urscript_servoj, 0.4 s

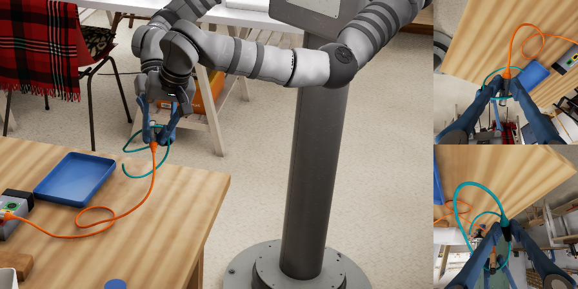R joints 42 28 -47 97 -140 72 139, 609 -19 881, 36 62 -69, -90 43 -8, 17. L joints 71 12 -54 58 104 -111 -49, 689 45 946, 8 -30 -95, 84 -49 22, 17. Camera 1504 1046 1689, -61 -60 -51, -72 70 4
servoj([0.7277, 0.4915, -0.8193, 1.6943, -2.4405, 1.2532, 2.4220]) # right
rq_move(220) # right
servoj([1.2385, 0.2016, -0.9437, 1.0100, 1.8082, -1.9291, -0.8498]) # left
rq_move(220) # left

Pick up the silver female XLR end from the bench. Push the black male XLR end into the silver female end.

servoj([0.7086, 0.5047, -0.8133, 1.6960, -2.4314, 1.2389, 2.4094]) # right
rq_move(254) # right
servoj([1.2622, 0.2025, -0.9386, 0.9981, 1.8320, -1.9541, -0.8428]) # left
rq_move(255) # left
